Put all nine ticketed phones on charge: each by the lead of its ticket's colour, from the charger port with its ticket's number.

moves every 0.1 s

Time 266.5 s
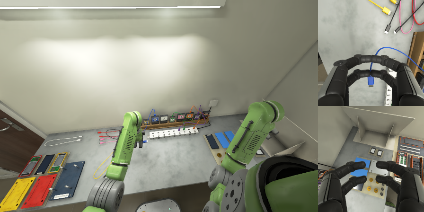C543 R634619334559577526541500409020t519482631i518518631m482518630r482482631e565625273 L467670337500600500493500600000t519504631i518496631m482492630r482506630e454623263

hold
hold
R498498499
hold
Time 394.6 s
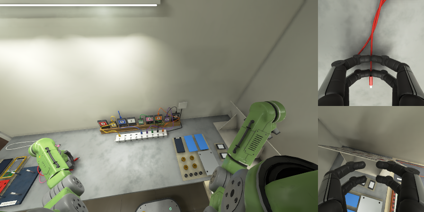C543 R635618334559576526541500409021t519482631i518518630m482518631r482482630e564622271 L349697312500600500435500576000t518506632i518493631m482493631r482508631e410632265

L499478500t500488491i500516489m500516490r500485490
L499473500501501503500i500517488m500516489r500484489
L497463501502502507500t500487490i500518488m500517489r500483489
L497455500503502509500i500518487m500517488r500482488
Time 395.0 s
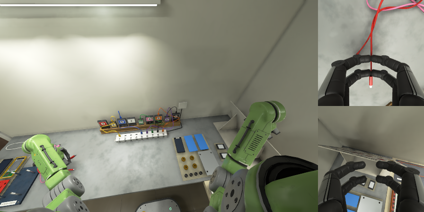C543 R635618334559576526541500409021t519482631i518518630m482518631r482482630e564622271 L348687312497600501435497576000t518506632i518493631m482493631r482508631e412631264

L497450501504502510500t500486489i500519486m500518487
L498449500505502511500i500520486m500519487r500481487
L499449501505502512500t500485488i500520485m500520486r500480486
L499449501505502511500i500521484m500520485r500480485
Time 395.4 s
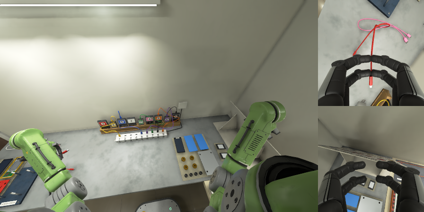C543 R635619334559576526541500409021t519482631i518518630m482518631r482482630e564622271 L347666313481598508439482578000t518506632i518494631m482493631r482508631e415631262

L499449501505502511500i500522484m500521485r500479485
L500449501505503511500t500484487i500522483m500522484r500478484
L501449500506502511500t500483486i500523482m500522483r500478483
L501449500506502511500m500523482r500477482
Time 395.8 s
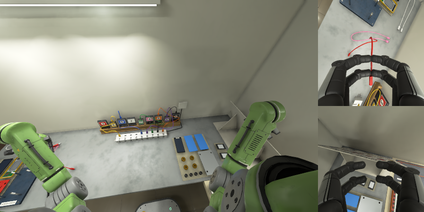C543 R635619334559576526541500409021t519482631i518518630m482518631r482482630e564622271 L346643314464592517447465577000t518506632i518494631m482493631r482508631e417629262

L501449500506502511500i500524481
L501449500505502510500t500482485i500525480m500524481r500476481
L501449500506502510500m500525480r500475480
L501449501506502510500t500481484i500526479
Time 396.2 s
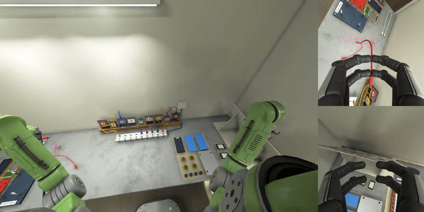C543 R635619334559576526541500409021t519482631i518518630m482518631r482482630e564622271 L346621315452584525456451575000t518505632i518494631m482493631r482508631e416625264

L501449501506502510500t500483486i500523482m500523483r500477483
L501448500507501510500t500486488i500520485m500519486r500481486
L501449500507501510500
L500449500507502510500
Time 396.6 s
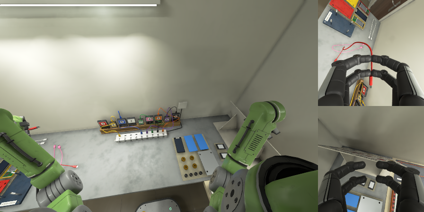C543 R635619334559576526541500409021t519482631i518518630m482518631r482482630e564622271 L346603315442575533464440572000t518506632i518494631m482493631r482508631e414619266

L500449500507502510500
L501449500507501510500
L501449500506501509500
L501454500505501508500
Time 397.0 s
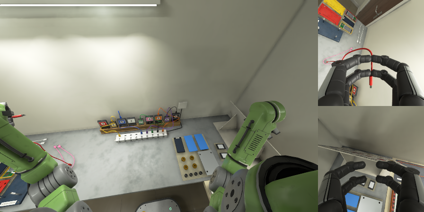C543 R635619334559576526541500409021t519482631i518518630m482518631r482482630e564622271 L346579316432561541476429566000t518506632i518494631m482493631r482508631e410611270

L500461499505501506500
L501471499504501505500
L500479499503501504500
L500488499
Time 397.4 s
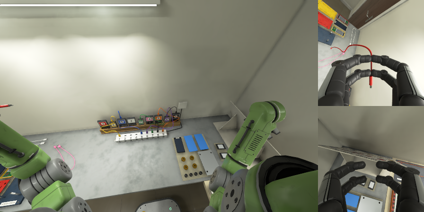C543 R635619334559576526541500409021t519482631i518518630m482518631r482482630e564622271 L346566317429554545482424562000t518506632i518494631m482493631r482508631e408605272

L500494499501500501500
hold
hold
hold
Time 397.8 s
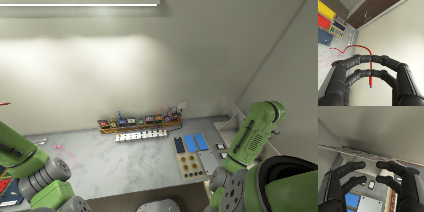C543 R635619334559576526541500409021t519482631i518518630m482518631r482482630e564622271 L346565317428553546483423561000t518506632i518494631m482493631r482508631e408605272

hold
hold
hold
hold
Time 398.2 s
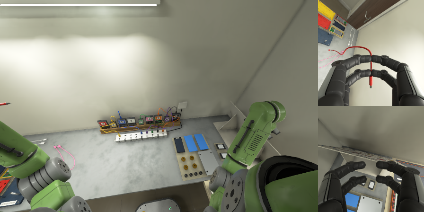C543 R635619334559576526541500409021t519482631i518518630m482518631r482482630e564622271 L346565317428553546483423561000t518506632i518494631m482493631r482508631e408605272

hold
hold
hold
hold
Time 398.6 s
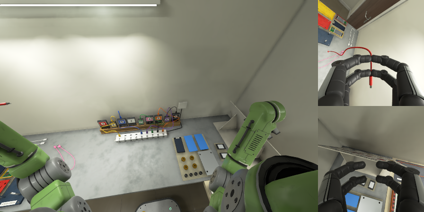C543 R635619334559576526541500409021t519482631i518518630m482518631r482482630e564622271 L346565317428553546483423561000t518506632i518494631m482493631r482508631e408605272

hold
hold
hold
hold
